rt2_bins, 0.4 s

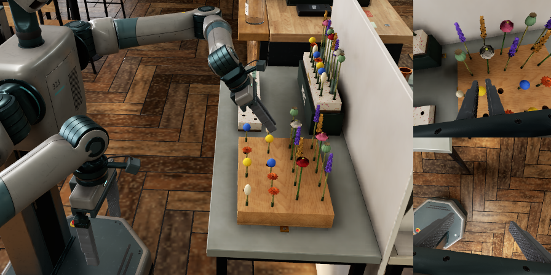R 378 -424 187, 0 0 -100, 0 -100 0, 128. L 715 95 159, 56 6 -82, 9 -100 -1, 17. Base. Camera 715 -1048 926, -14 80 -58, 99 16 -1

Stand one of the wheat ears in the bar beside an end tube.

0 128 128 128 128 128 128 0 151 55 103 128 131 128 221 128 128 128
